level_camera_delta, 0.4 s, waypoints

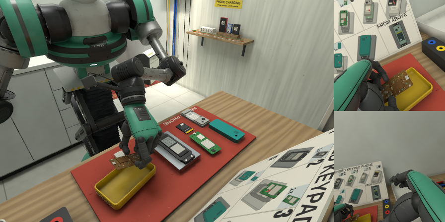R -357 151 311, 83 55 0, 22 -33 -92, 96, tips 15 -12 123, 21 106 124, 4 106 125, -13 107 122, -28 104 102. L -83 360 328, -22 95 -24, -65 4 76, 21, tips 17 -21 107, 17 -70 108, 6 -44 68, -10 -41 60, -22 -41 55. Base. Camera 425, 0 55 84, 100 0 0

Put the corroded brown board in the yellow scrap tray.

R500500500 L486512488500477504485t500498499i501505498m500500500r500500500l500500500 B500500500
